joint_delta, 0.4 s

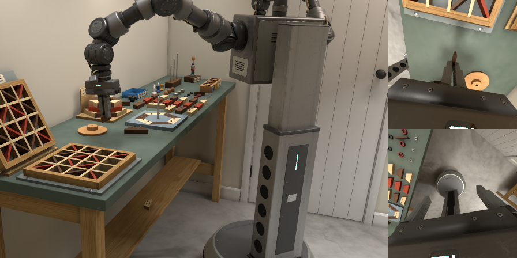R joints 134 21 -99 129 -68 36 -158, 367 -120 304, 0 0 -100, 0 -100 0, 110. L joints 46 128 -98 85 -52 30 10, -41 767 115, -7 -7 -100, 69 72 -10, 6. Torso joints 771. Base. Camera -1379 1088 505, 85 -42 -30, -43 -90 5

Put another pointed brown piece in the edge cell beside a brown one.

R500499500499500500500500 L652518343322510565628494 B500500500
